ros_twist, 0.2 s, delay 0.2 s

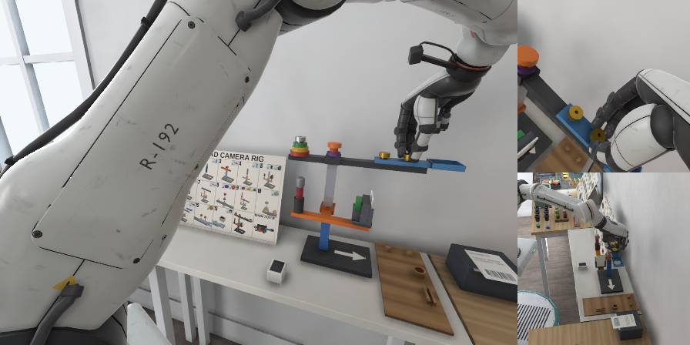R 745 -135 354, 3 2 -100, 83 55 3, 15, tips 22 46 177, 34 84 179, 8 80 177, -14 59 88, -30 57 80. Camera 74 -211 481, 72 62 -31, 65 -76 1

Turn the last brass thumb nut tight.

twist: {linear: {x: 0.000, y: 0.000, z: 0.000}, angular: {x: 0.00, y: 0.00, z: 0.00}}
gripper: {position: 0.013}
thumb: {thumb_x: 0.003, thumb_y: -0.093, thumb_z: 0.029}
index: {index_x: 0.005, index_y: 0.058, index_z: 0.011}
middle: {middle_x: -0.017, middle_y: 0.044, middle_z: 0.019}
ring: {ring_x: 0.000, ring_y: 0.000, ring_z: 0.000}
little: {little_x: 0.000, little_y: 0.000, little_z: 0.000}
